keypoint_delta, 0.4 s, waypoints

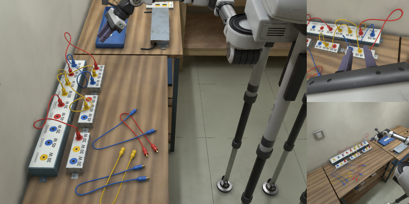R -229 759 1210, -67 70 -24, -36 -3 93, 29. Base. Camera 1804, -1 69 73, 100 1 0

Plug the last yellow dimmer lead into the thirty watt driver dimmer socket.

R504502340553553559539530548 B500500500
